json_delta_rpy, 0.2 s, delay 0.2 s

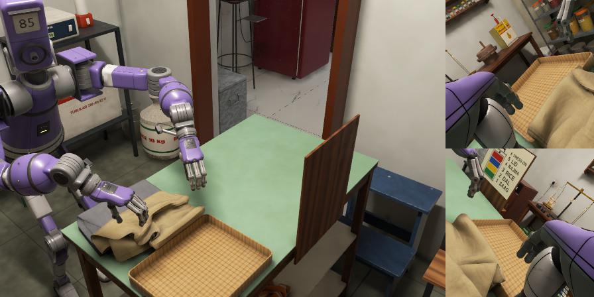R 738 -90 950, 20 15 -97, 81 53 25, 64, tips 15 7 125, 21 86 125, 4 86 125, -12 87 122. L 732 147 943, 21 -12 -97, -86 45 -24, 64, tips 15 -7 124, 21 -86 126, 4 -86 126, -12 -87 122. Base. Camera 1563 -568 1766, -58 61 -54, 73 69 -2

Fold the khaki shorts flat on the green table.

{"right": {"position": {"x": 13.2, "y": 19.2, "z": -5.3}, "rotation": {"roll": 0.1, "pitch": 0.6, "yaw": -4.3}, "grip": 0.66}, "left": {"position": {"x": 13.4, "y": -10.5, "z": -5.4}, "rotation": {"roll": 0.0, "pitch": 0.4, "yaw": 4.5}}}
